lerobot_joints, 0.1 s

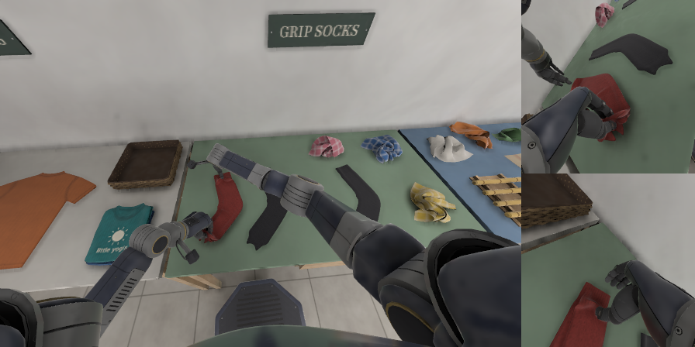R joints -19 60 -56 32 21 -52 45, 636 118 858, 0 0 -100, 98 19 0, 52, tips 15 13 124, 21 81 126, 4 80 125, -13 81 122, -28 83 109. L joints -74 -39 53 116 39 -53 -14, 353 164 842, 0 0 -100, -78 63 -1, 0, tips 15 -37 125, 22 -52 126, 5 -51 125, -12 -47 122, -27 -49 109. Torso joints 638. Base. Camera 108 -7 1492, 61 -7 -79, -12 -99 0
{"right_j1.pos": -18.9, "right_j2.pos": 60.2, "right_j3.pos": -55.7, "right_j4.pos": 32.4, "right_j5.pos": 20.9, "right_j6.pos": -51.9, "right_j7.pos": 45.3, "right_grip.pos": 54, "right_thumb_x.pos": 14.9, "right_thumb_y.pos": 13.3, "right_thumb_z.pos": 124.5, "right_index_x.pos": 21.0, "right_index_y.pos": 80.7, "right_index_z.pos": 125.5, "right_middle_x.pos": 3.7, "right_middle_y.pos": 80.0, "right_middle_z.pos": 125.3, "right_ring_x.pos": -12.6, "right_ring_y.pos": 80.5, "right_ring_z.pos": 121.7, "right_little_x.pos": -27.9, "right_little_y.pos": 82.5, "right_little_z.pos": 109.2, "left_j1.pos": -74.2, "left_j2.pos": -39.0, "left_j3.pos": 53.4, "left_j4.pos": 115.7, "left_j5.pos": 38.7, "left_j6.pos": -53.4, "left_j7.pos": -14.0, "left_grip.pos": 0, "left_thumb_x.pos": 15.4, "left_thumb_y.pos": -37.4, "left_thumb_z.pos": 125.1, "left_index_x.pos": 21.7, "left_index_y.pos": -52.5, "left_index_z.pos": 126.1, "left_middle_x.pos": 5.4, "left_middle_y.pos": -51.3, "left_middle_z.pos": 125.3, "left_ring_x.pos": -12.4, "left_ring_y.pos": -47.1, "left_ring_z.pos": 121.7, "left_little_x.pos": -27.3, "left_little_y.pos": -48.7, "left_little_z.pos": 109.2, "t1.pos": 637.8, "forward.pos": 0.0, "left.pos": 0.0, "turn_left.pos": 0.0}

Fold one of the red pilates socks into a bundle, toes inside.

{"right_j1.pos": -18.9, "right_j2.pos": 60.2, "right_j3.pos": -55.7, "right_j4.pos": 32.4, "right_j5.pos": 20.9, "right_j6.pos": -51.9, "right_j7.pos": 45.3, "right_grip.pos": 54, "right_thumb_x.pos": 15.0, "right_thumb_y.pos": 12.4, "right_thumb_z.pos": 124.7, "right_index_x.pos": 21.0, "right_index_y.pos": 80.6, "right_index_z.pos": 125.5, "right_middle_x.pos": 3.6, "right_middle_y.pos": 79.9, "right_middle_z.pos": 125.8, "right_ring_x.pos": -12.6, "right_ring_y.pos": 80.7, "right_ring_z.pos": 121.8, "right_little_x.pos": -27.8, "right_little_y.pos": 82.6, "right_little_z.pos": 109.2, "left_j1.pos": -76.6, "left_j2.pos": -37.2, "left_j3.pos": 56.6, "left_j4.pos": 116.6, "left_j5.pos": 38.2, "left_j6.pos": -56.7, "left_j7.pos": -13.2, "left_grip.pos": 0, "left_thumb_x.pos": 19.4, "left_thumb_y.pos": -73.1, "left_thumb_z.pos": 107.5, "left_index_x.pos": 19.1, "left_index_y.pos": -32.5, "left_index_z.pos": 116.9, "left_middle_x.pos": 4.9, "left_middle_y.pos": -42.2, "left_middle_z.pos": 120.4, "left_ring_x.pos": -12.4, "left_ring_y.pos": -47.3, "left_ring_z.pos": 121.7, "left_little_x.pos": -27.1, "left_little_y.pos": -49.4, "left_little_z.pos": 109.2, "t1.pos": 637.8, "forward.pos": 0.0, "left.pos": 0.2, "turn_left.pos": 0.0}
